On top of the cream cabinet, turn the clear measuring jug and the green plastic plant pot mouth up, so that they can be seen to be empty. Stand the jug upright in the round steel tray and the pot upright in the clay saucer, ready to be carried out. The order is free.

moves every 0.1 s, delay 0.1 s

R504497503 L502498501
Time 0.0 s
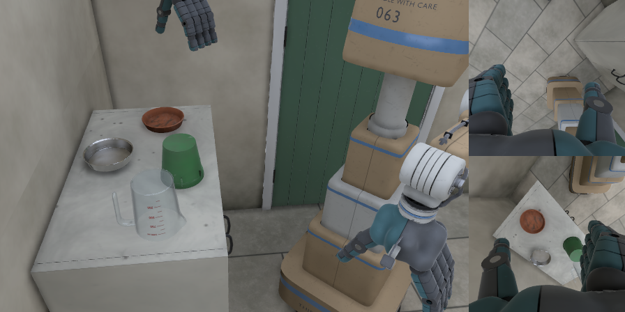C536 R462594544500600500577500437156t500404681i543593684m514593684r486593684l457593684e519496598 L579656366501600499423501564156t500597680i543407683m514407683r486407683l457407683e637596426

R505498503
R505499501498499500500
R506501498496498500500
R506503495494497499500
R507505492491496499500
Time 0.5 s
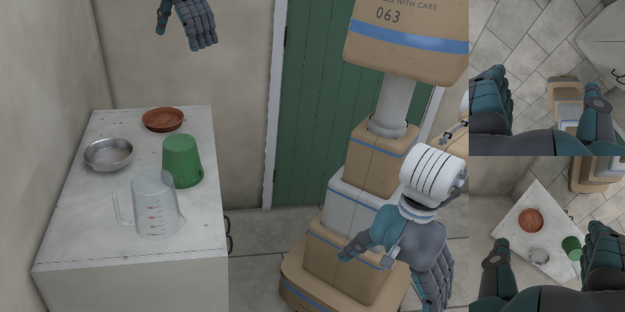C536 R462595543501600498578498438156t500404681i543593684m514593684r486593684l457593684e519497599 L578656366501600499423501564156t500597680i543407683m514407683r486407683l457407683e636596426

R508507489489495499500
R508508486486493499500
R509508483484493499500
R509507480481493500500
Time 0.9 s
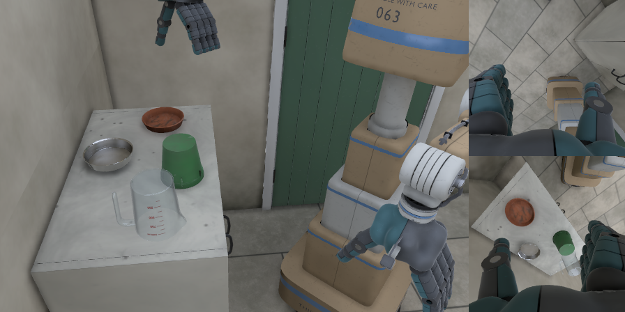C536 R464600536504598479584485447156t500404681i543593684m514593684r486593684l457593684e517504605 L579656366501600499423501564156t500597680i543407683m514407683r486407683l457407683e637596426

R509506477479492502500
R508504475478493503500e498521515
R507501475477494504500e498522515
R506499474475495506500e499532519
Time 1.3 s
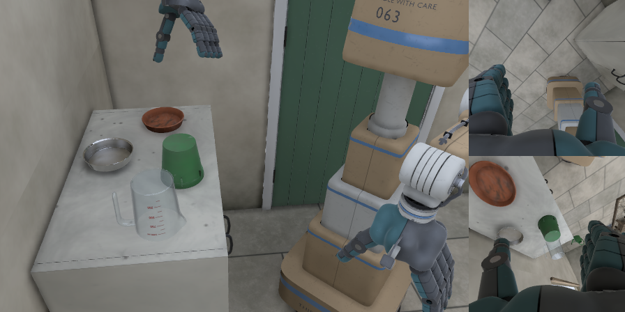C536 R465604523506587451589473463156t500404681i543593684m514593684r486593684l457593684e516515612 L579656366501600499423501564156t500597680i543407683m514407683r486407683l457407683e637596426

R504496475474497508500e501539521
R501494477475499510500e502544522
R498493479475502511500
R496492481476504512500
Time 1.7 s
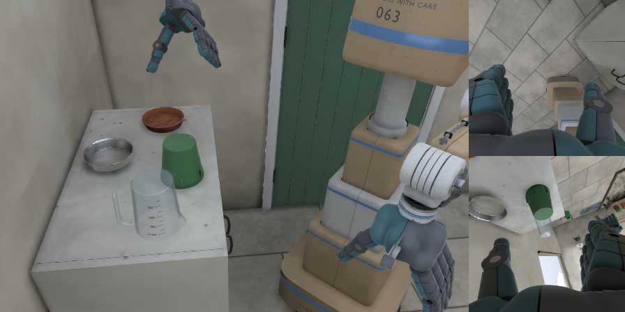C536 R464604512500567426593473476156t500404681i543593684m514593684r486593684l457593684e516526618 L579656366501600499423501564156t500597680i543407683m514407683r486407683l457407683e637595426

R493492484478507512500
R491493488480509512500
R490496492482511512500
R490499496485513511500
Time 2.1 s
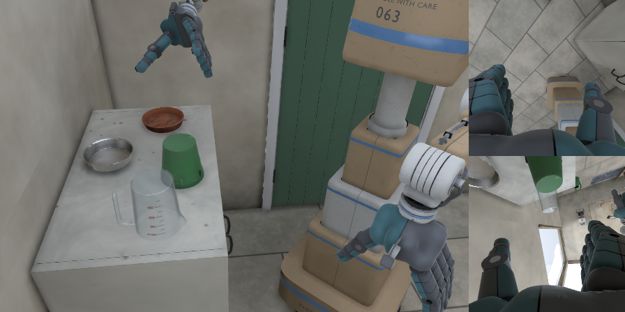C536 R459602503483539409595482474156t500404681i543593684m514593684r486593684l457593684e519548625 L579656366501600499423501564156t500597680i543407683m514407683r486407683l457407683e637595426

R490504499488515509500
R492509501491516507500
R495514502494516506500
R498518503497515504500
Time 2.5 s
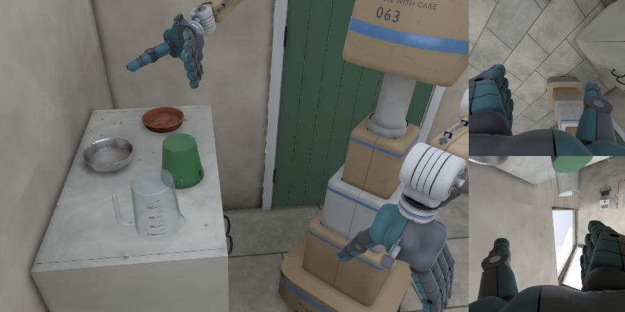C536 R452606500456517412588489454156t500404681i543593684m514593684r486593684l457593684e529578625 L579656366501600499423501564156t500597680i543407683m514407683r486407683l457407683e636595426

R502521503500514502500
R506525503502512499500
R510528501504510497500
R513529497505508496500
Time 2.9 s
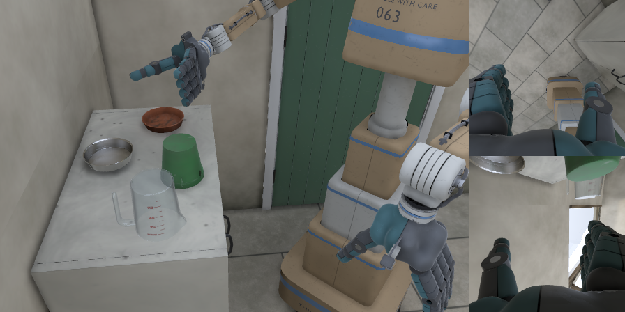C536 R451617500439517422578491438156t500404681i543593684m514593684r486593684l457593684e538597620 L579656366501600499423501564156t500597680i543407683m514407683r486407683l457407683e636595426

R517529494505506495500
R520527491506504494500
R521525490506502494500
R521523489506500494500
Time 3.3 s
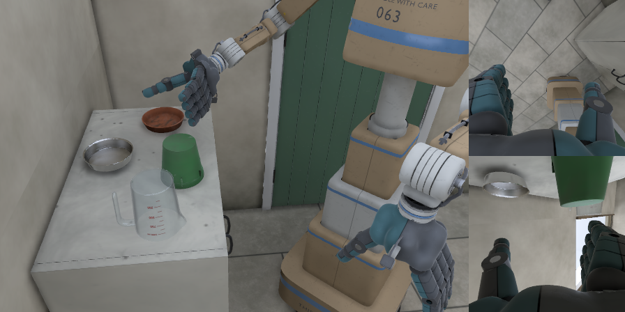C536 R458630497434527430571492430156t500404681i543593684m514593684r486593684l457593684e548611612 L579656366501600499423501564156t500597680i543407683m514407683r486407683l457407683e636595426

R522520488505499494500
R522516488504498495500
R520513489504497495500
R517511490504497496500
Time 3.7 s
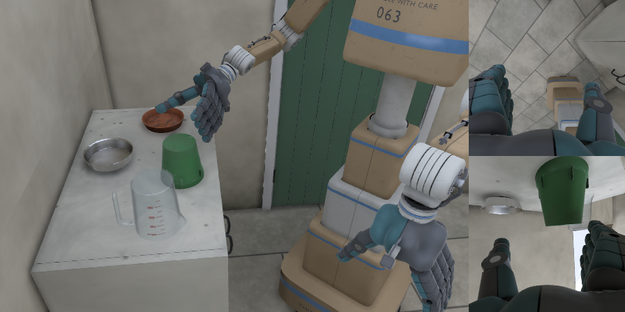C536 R466639492437536432571491430156t500404681i543593684m514593684r486593684l457593684e554617607 L579656366501600499423501564156t500597680i543407683m514407683r486407683l457407683e636595426

R515508492503498497500
R512505494502498497500
R508502496
R504499498500499499500
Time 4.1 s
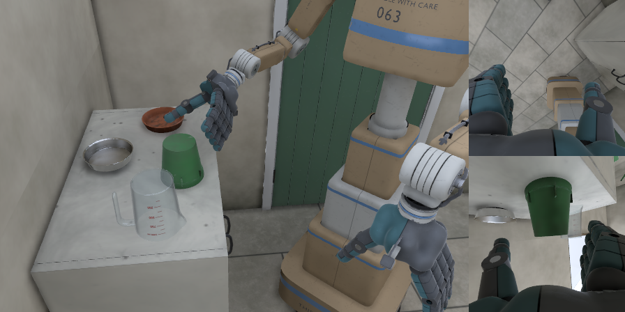C536 R472644488441542431573491432156t500404681i543593684m514593684r486593684l457593684e558621602 L579656366501600499423501564156t500597680i543407683m514407683r486407683l457407683e636595426

R502498500
hold
hold
hold
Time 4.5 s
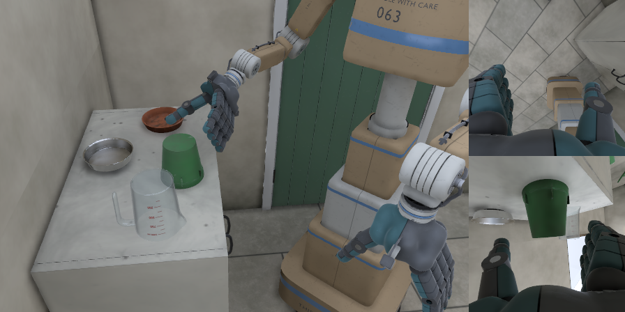C536 R473644488442543431573491432156t500404681i543593684m514593684r486593684l457593684e558621602 L579656366501600499423501564156t500597680i543407683m514407683r486407683l457407683e636595426

hold
R503497501
R503496501
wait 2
R500504497500501499500t500501500i500499500m500499500r500499500l500499500
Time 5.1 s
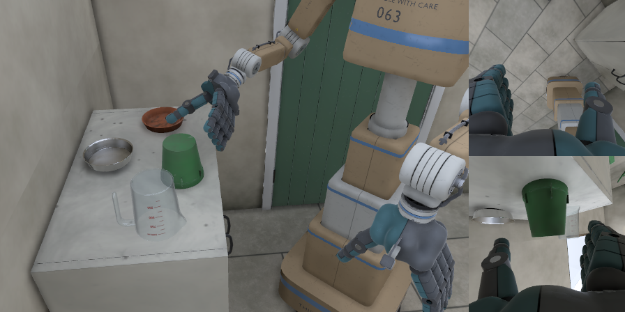C536 R473643488442543431573491432156t500404681i543593684m514593684r486593684l457593684e558621603 L579656366501600499423501564156t500597680i543407683m514407683r486407683l457407683e636595426

R498510492t500506500i500494500m500494500r500494500l500494500
R494517487500501500500t500511500i500488500m500488500r500488500l500488500
R491522484500502500500t500511500i500489500m500489500r500489500l500489500
R489519484t500510499i500489499m500489499r500489499l500489499
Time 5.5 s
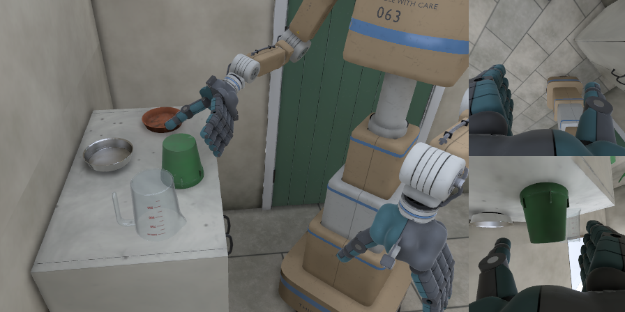C536 R471648485441543432572490431152t500409681i543587684m514587684r486587684l457587684e559624597 L579656366501600499423501564156t500597680i543407683m514407683r486407683l457407683e636595426

R488513485t500509499i500489500m500489500r500489500l500489500
R490507489t500510499i500489500m500489500r500489500l500489500
R495503493t500510499i500488500m500488500r500488500l500488500
R499500497t500511500i500489500m500489500r500489500l500489500
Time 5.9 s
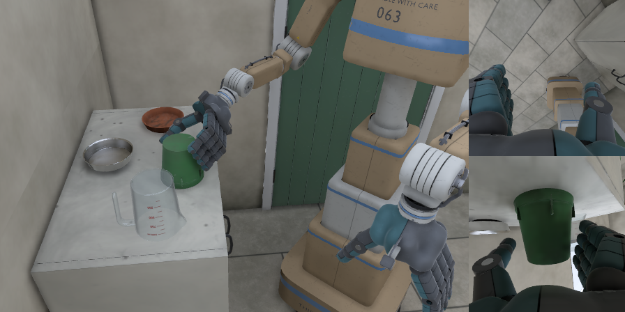C536 R466655478440543433571490430127t500421681i543573684m514573684r486573684l457573684e558626588 L578656366501600499423501564156t500597680i543407683m514407683r486407683l457407683e636595426

R501498499t500511500i500489500m500489500r500489500l500489500
Rt500511500i500489500m500489500r500489500l500489500
Rt500511500i500489500m500497500r500489500l500489500
Rt500506500i500489500m500503500r500489500l500489500
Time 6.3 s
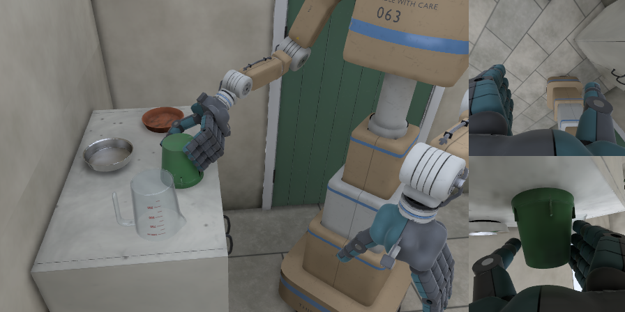C536 R465656477440543433571490430100t500433681i543559684m514559684r486559684l457559684e557627587 L579656366501600499423501564156t500597680i543407683m514407683r486407683l457407683e636595426

Rt500502500i500501500m500501500r500501500l500501500
R501498500501500501500t500506501i500499500m500499500r500499500l500499500
Rt500510501i500498500r500498500l500498500
R502498500m500498500
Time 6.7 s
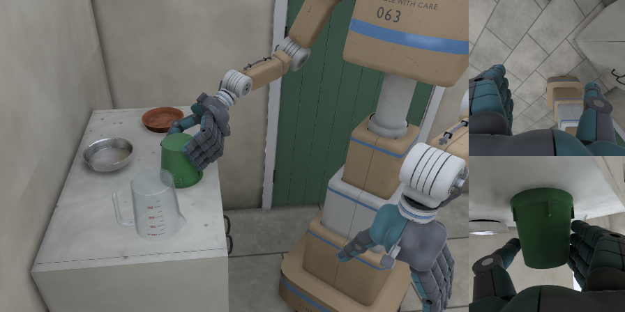C536 R465656477440543433571491430100t500433680i543559684m514559684r486559684l457559684e557627587 L579656366501600499423501564156t500597680i543407683m514407683r486407683l457407683e636595426

R502498501t500510500i500496500m500496500r500496500l500496500
hold
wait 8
R501489500500500500500
R499480501499501498500
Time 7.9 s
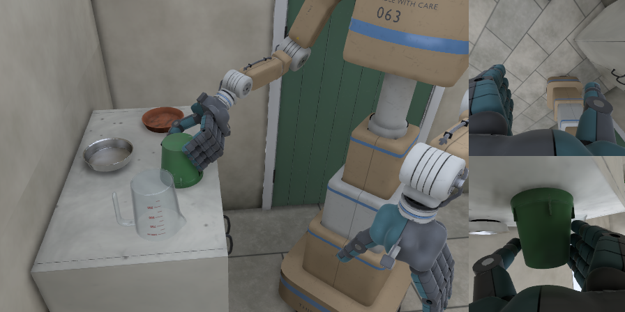C536 R465656477440544433571491430098t500434680i543559684m514559684r486559684l457559684e557626587 L579656366501600499423501564156t500597680i543407683m514407683r486407683l457407683e636595426

R495476503497503493500
R490479506495505488500
R487484507494507486500
R486489508495508485500
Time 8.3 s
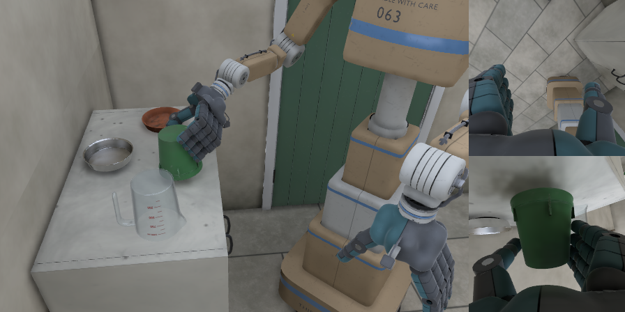C536 R462647479442548434565478427098t500434680i543559684m514559684r486559684l457559684e548621590 L579656366501600499423501564156t500597680i543407683m514407683r486407683l457407683e636595426

R487492508495508485500
R488493509495508485500
R488493509495509485500
R489492510495509486500
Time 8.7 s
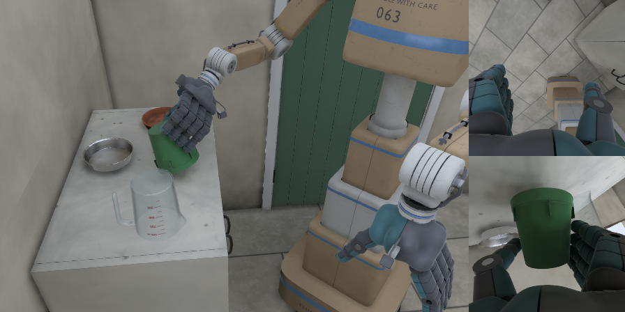C536 R456646482446555436550460423098t500434680i543559684m514559684r486559684l457559684e540617592 L578656366501600499423501564156t500597680i543407683m514407683r486407683l457407683e636595426

R489492510495509486500
R490492511495510486500
R491493511496510485500
R492493511496510485500
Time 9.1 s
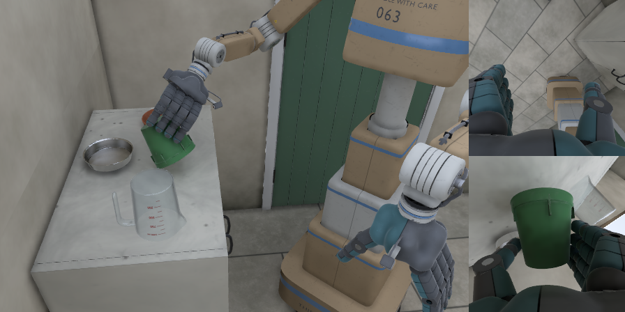C536 R451643486450562439528445421098t500434680i543559684m514559684r486559684l457558684e532610594 L579656366501600499423501564156t500597680i543407683m514407683r486407683l457407683e637596426

R493493510495510486500
R494494511496510486500
R496496511496510486500
R497496511495510486500
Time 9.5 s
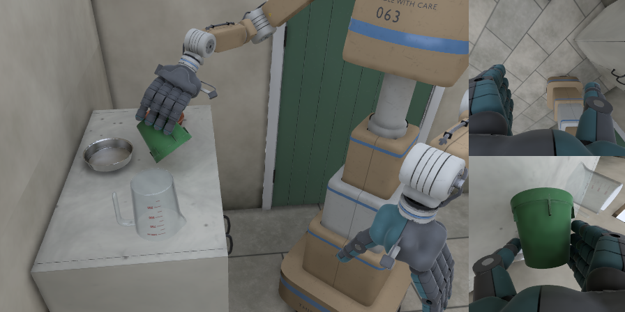C536 R447642491457569442500436423098t500434680i543559684m514559684r486558684l457558684e525602597 L579656366501600499423501564156t500597680i543407683m514407683r486407683l457407683e637596426

R499498510495510486500
R500499509496510486500
R502501508496510485500
R503502507495510485500
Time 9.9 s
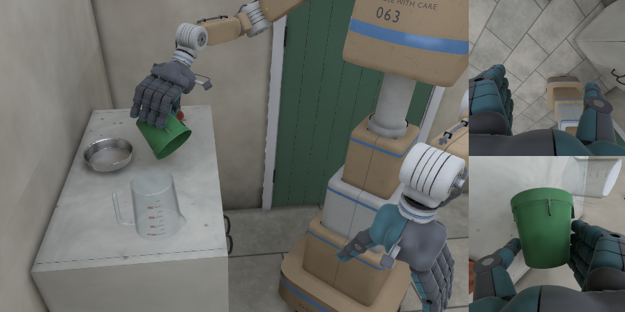C536 R446642495463573443477433429098t500434680i543559684m514559684r486558684l457558684e522599598 L579656366501600499423501564156t500597680i543407683m514407683r486407683l457407683e637596426

R504503507495510486500
R505503506495510486500
R506504505496510485500
R506504504495510485500
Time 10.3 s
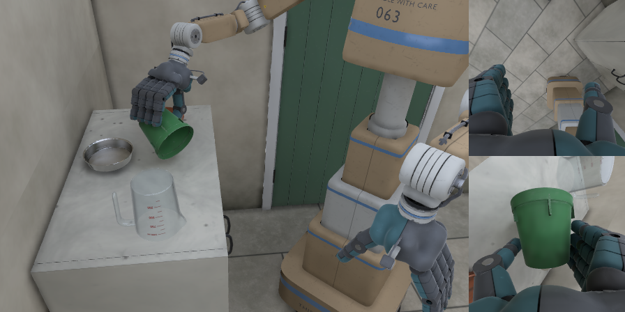C536 R447645498471577443452437440098t500434680i543559684m514559684r486558684l457558684e521597599 L579656366501600499423501564156t500597680i543407683m514407683r486407683l457407683e637596426

R506504504495510486500
R506505504495510486500
R507505503496510486500
R508505502496510486500
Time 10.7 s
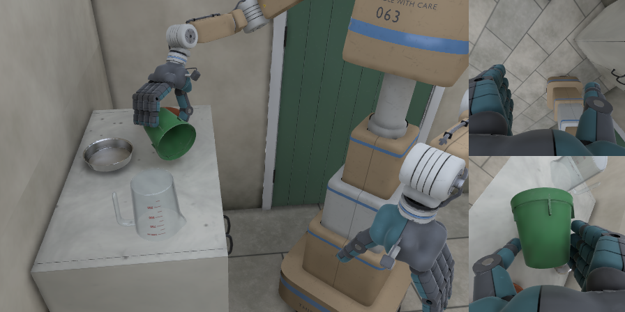C536 R449648499479578441430446453098t500434680i543559684m514559684r486558684l457558684e521596599 L579656366501600499423501564156t500597680i543407683m514407683r486407683l457407683e637596426

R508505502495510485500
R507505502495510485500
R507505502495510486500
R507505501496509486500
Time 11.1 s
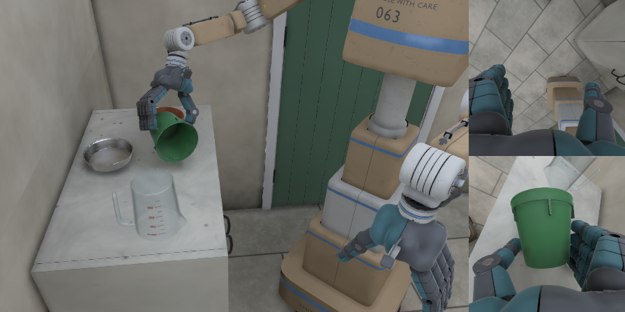C536 R451651500488578438413462469098t500434680i543559684m514559684r486558684l457558684e521597598 L579656366501600499423501564156t500597680i543407683m514407683r486407683l457407683e637596426

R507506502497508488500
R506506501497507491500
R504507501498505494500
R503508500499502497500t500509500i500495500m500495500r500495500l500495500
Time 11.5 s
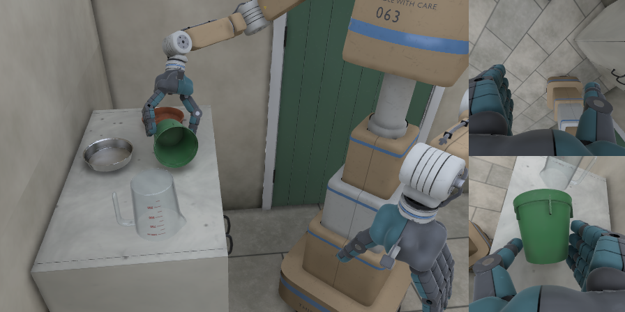C536 R454655500494576435404478483091t500439680i543556684m514556684r486556684l457556684e522598597 L579656366501600499423501564156t500597680i543407683m514407683r486407683l457407683e637596426

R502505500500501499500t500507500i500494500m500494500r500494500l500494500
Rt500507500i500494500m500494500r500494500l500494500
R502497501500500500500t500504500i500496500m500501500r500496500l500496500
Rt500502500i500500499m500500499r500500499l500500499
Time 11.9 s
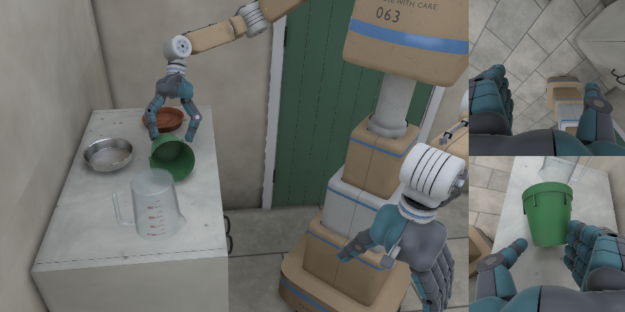C536 R454657500495576435403480485078t500446681i543550684m514550684r486550684l457550684e522599597 L579656366501600499423501564156t500597680i543407683m514407683r486407683l457407683e637595426

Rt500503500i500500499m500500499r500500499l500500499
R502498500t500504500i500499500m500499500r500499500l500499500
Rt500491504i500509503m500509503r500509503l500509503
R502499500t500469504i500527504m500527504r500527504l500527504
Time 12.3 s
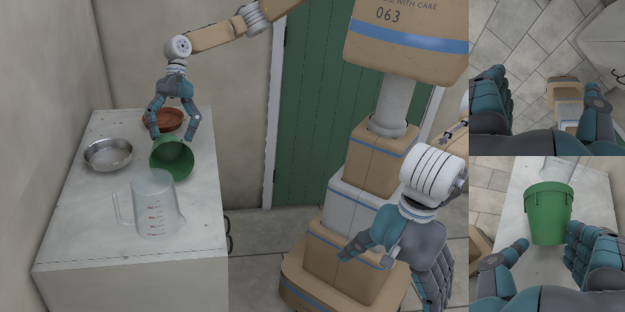C536 R454657500495575435403480485076t500448681i543550683m514550683r486550683l457550683e522599597 L579656366501600499423501564156t500597680i543407683m514407683r486407683l457407683e637596426

Rt500460501i500534501m500534501r500534501l500534501
Rt500463497i500533498m500533498r500533498l500533498
R501497501
Ri500511497m500511497r500511497l500511497
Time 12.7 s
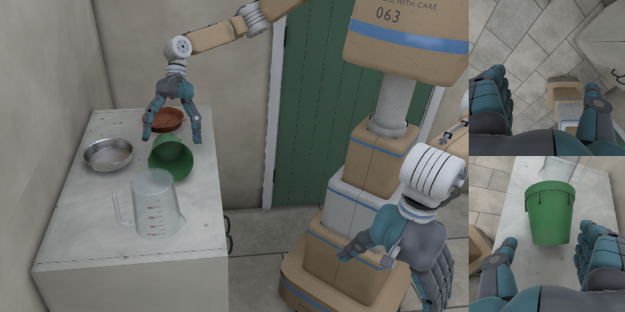C536 R454658500495575435403480485141t500416684i543582686m514582686r486582686l457582686e522600596 L579656366501600499423501564156t500597680i543407683m514407683r486407683l457407683e637596426

R502497500
R501495499
R498491497503499500500
R494485493507499500500
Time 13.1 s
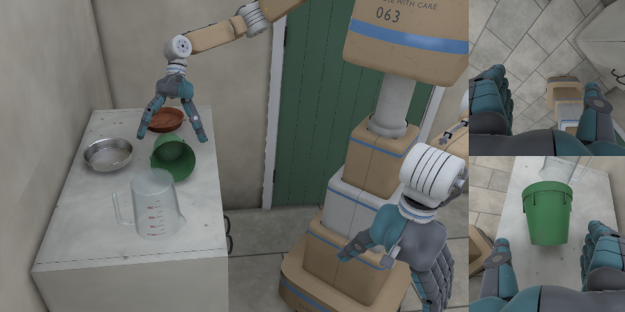C536 R454657500495576435403480484156t500404681i543593683m514593683r486593683l457593683e521599595 L579656366501600499423501564156t500597680i543407683m514407683r486407683l457407683e637596426

R488477490511499500500
R484472490515500501500
R482470491517502502500
R484471492518503502500
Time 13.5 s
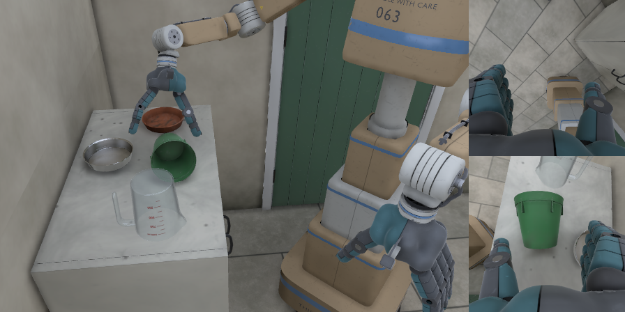C536 R449649496496584447403483481156t500403681i543593683m514593683r486593683l457593683e515596586 L578656366501600499423501564156t500597680i543407683m514407683r486407683l457407683e637595426

R492477490518503502500
R500484486518503502500
R509492481518502501500
R517496476518500501500
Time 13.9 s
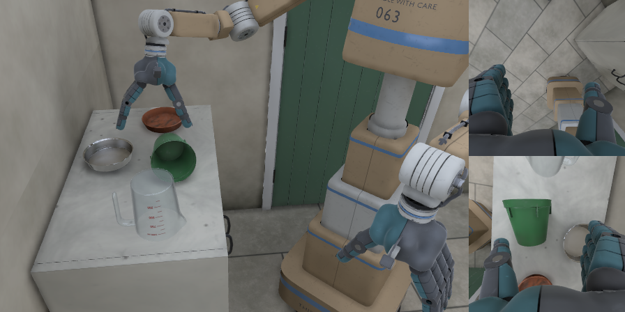C536 R444641492492595471403486481156t500403681i543593683m514593683r486593683l457593683e509593568 L578656366501600499423501564156t500597680i543407683m514407683r486407683l457407683e637596426

R521500474519500501500
R521503475519502502500
R518508479518504504500
R514512484517504505500
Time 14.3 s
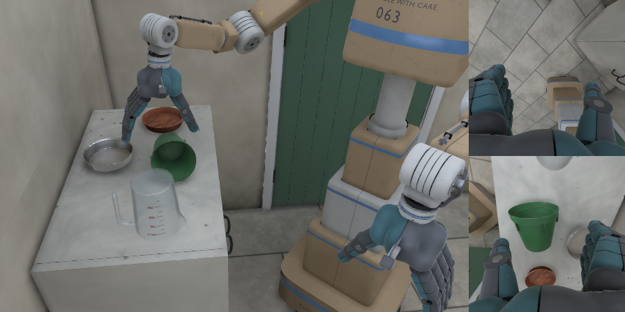C536 R450641482490599497403490480156t500403681i543593683m514593683r486593683l457593683e513594544 L579656365501600499423501564156t500597680i543407683m514407683r486407683l457407683e637596426

R511516489517504506500
R509517491516504507500
R510517493516502508500
R512515494516500509500
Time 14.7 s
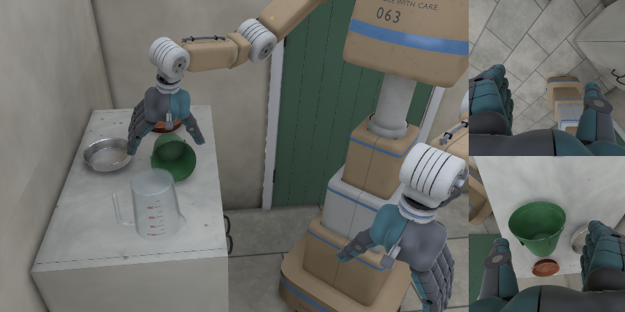C536 R454649476482595526402486484156t500403681i543593683m514593683r486593683l457593683e522593521 L579656366501600499423501564156t500597680i543407683m514407683r486407683l457407683e637596426

R512512495513498508500
R511508496510497507500
R508505498507497505500
R506502499504498503500
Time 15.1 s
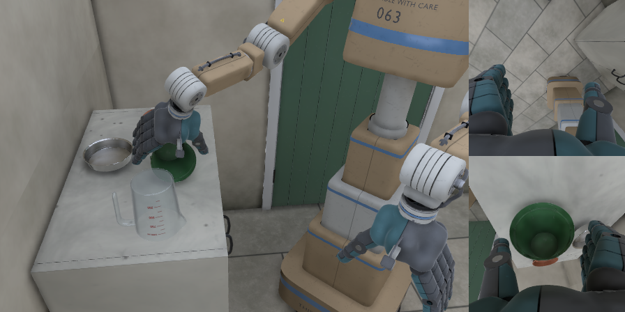C536 R457653474473587541404479480156t500403681i543593683m514593683r486593683l457593683e527593514 L579656365501600499423501564156t500597680i543407683m514407683r486407683l457407683e637596426

hold
hold
R502499503t500501500i500499500m500499500r500499500l500499500
R501504506499501500500t500506499i500493500m500493500r500493500l500493500
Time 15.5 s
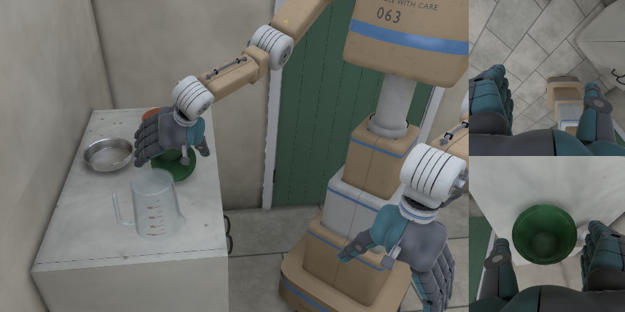C536 R458654473470585544405478477156t500403681i543593683m514593683r486593683l457593683e529593512 L579656365501600499423501564156t500597680i543407683m514407683r486407683l457407683e637596426

R499509508499502499500t500512499i500488500m500488500r500488500l500488500
R498511509t500511499i500488500m500488500r500488500l500488500
R499508507499501500500t500510499i500488500m500488500r500488500l500488500
R501506506t500510499i500488500m500488500r500488500l500488500
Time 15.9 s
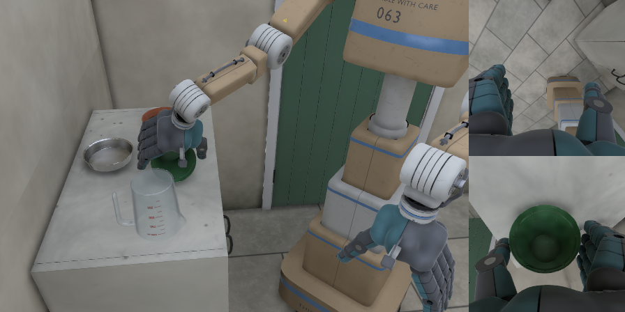C536 R457658475471585544405479479144t500413681i543583683m514583683r486583683l457583683e528592512 L579656365501600499423501564156t500597680i543407683m514407683r486407683l457407683e637596426

R501502505t500511500i500488500m500488500r500488500l500488500
R502499504t500511500i500488500m500488500r500488500l500488500
Rt500512500i500488500m500495500r500488500l500488500
Rt500499500i500499500m500502500r500488500l500488500
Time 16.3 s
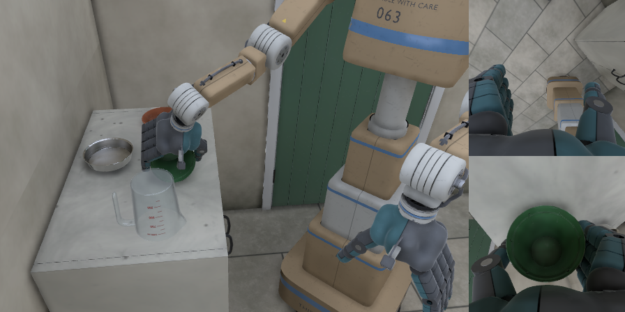C536 R456661477471585543404478480121t500423680i543570683m514570683r486570683l457570683e528593513 L579656365501600499423501564156t500597680i543407683m514407683r486407683l457407683e637596426

Ri500501500r500487500l500487500
Rr500487500l500487500
hold
Rr500488500l500488500
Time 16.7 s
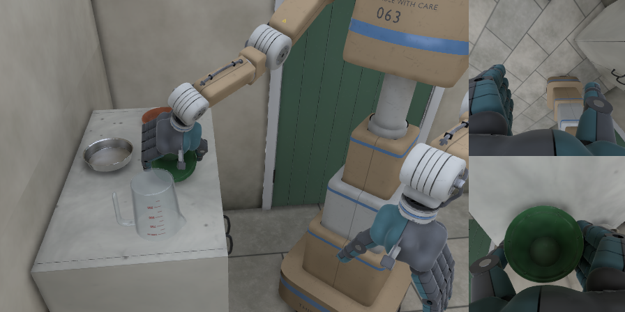C536 R456661477471585543404478480121t500419679i543566683m514566683r486566683l457566683e528593513 L579656366501600499423501564156t500597680i543407683m514407683r486407683l457407683e637596426

Rr500488500l500488500
Rt500503501
Rr500488500l500488500
hold
Rt500503501
Rt500505501i500499500m500499500r500499500l500499500
Rt500509502i500498500m500498500r500498500l500498500
Rt500512502i500496500m500496500r500496500l500496500
Rt500513502
Rm500495500
hold
R503498503
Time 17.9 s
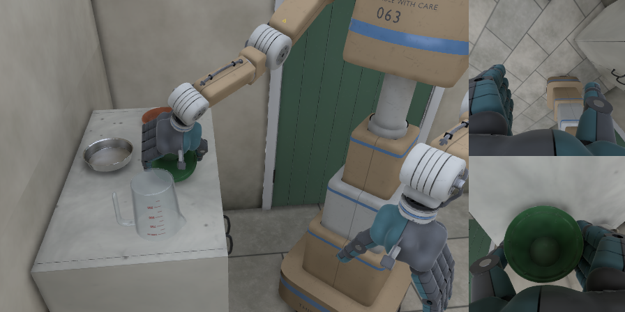C536 R456661477472585543404478480120t500420680i543566683m514566683r486566683l457566683e528593513 L579656365501600499423501564156t500597680i543407683m514407683r486407683l457407683e637596426

R503497504
hold
hold
hold
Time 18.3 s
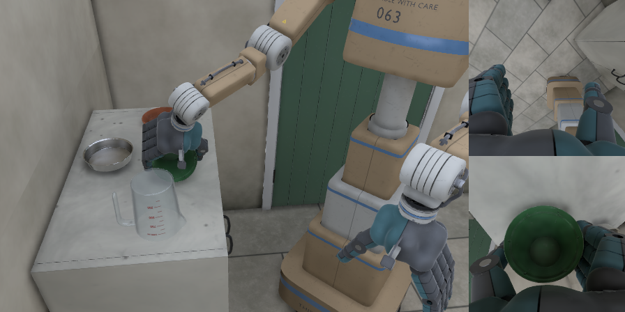C536 R457661477471586543404478480120t500420680i543566683m514566683r486566683l457566683e528594514 L579656366501600499423501564156t500597680i543407683m514407683r486407683l457407683e637596426

R502489502
R499480504498500500500
R488473509494502499500
R478470517489504498500
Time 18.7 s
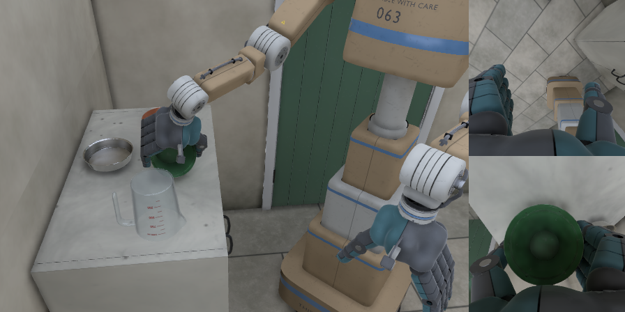C536 R456656477472587541404478480120t500420680i543566683m514566683r486566683l457566683e528594515 L579656365501600499423501564156t500597680i543407683m514407683r486407683l457407683e637596426

R470468521486505497500
R468471523484505497500
R468472523483504497500
R471473524483502498500
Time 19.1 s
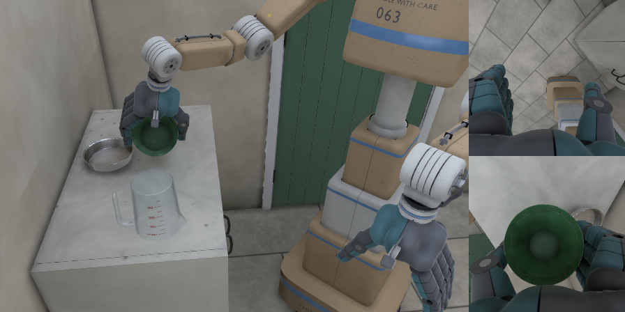C536 R442644486478595523403479491120t500420680i543566683m514566683r486566683l457566683e517592528 L579656366501600499423501563156t500597680i543407683m514407683r486407683l457407683e637596426

R473474525483502499500
R476476528483501500500 L503498501
R478479530482501501500
R481483534482501501500
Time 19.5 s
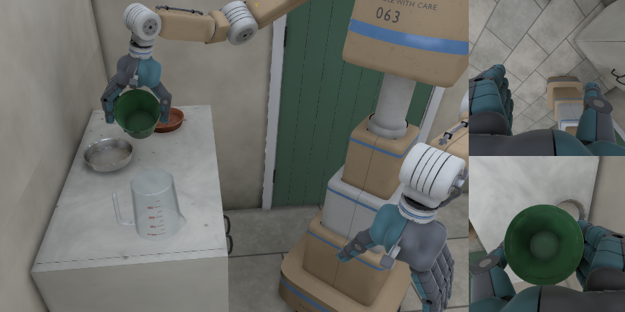C536 R430635496480598499402480498120t500420680i543566683m514566683r486566683l457566683e507587547 L579656366501600499423501564156t500597680i543407683m514407683r486407683l457407683e637596426

R486491538483501501500
R490498542483502501500
R495506545482503501500
R500510548482504501500
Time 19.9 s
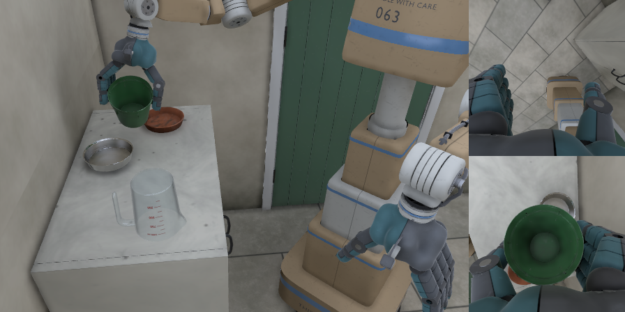C536 R424633514478593472402479507120t500420680i543566683m514566683r486566683l457566683e506583582 L579656366501600499423501564156t500597680i543407683m514407683r486407683l457407683e637596426

R506513549483506501500
R510514548484507501500
R514513545484507500500
R517510540485508499500
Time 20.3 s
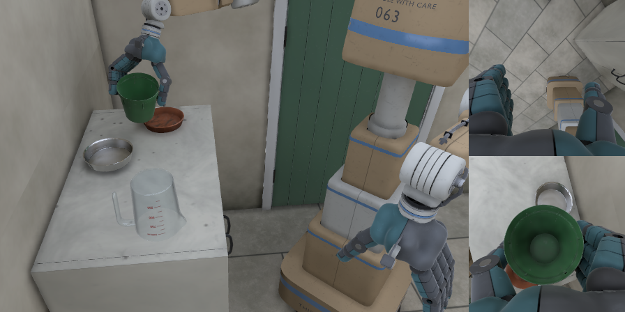C536 R426639532474585454404481519120t500420680i543566683m514566683r486566683l457566683e512578605 L579656366501600499423501564156t500597680i543407683m514407683r486407683l457407683e637596426

R520507534485509498500
R521504528485509498500
R521502523486510497500
R520501520487510497500
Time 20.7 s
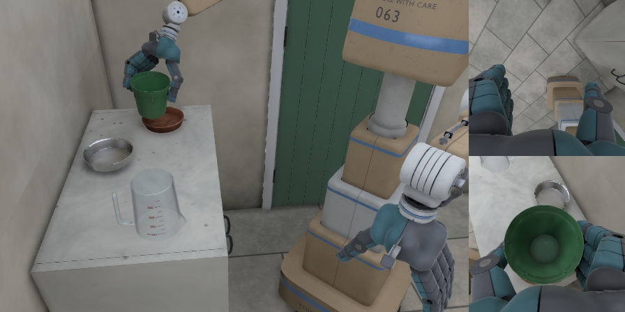C536 R434642545469574440407489535120t500420680i543566683m514566683r486566683l457566683e522567624 L579656366501600500423501564156t500597680i543407683m514407683r486407683l457407683e637595425

R516503518489509497500
R512505515492508497500
R508507509496506498500
R505508504
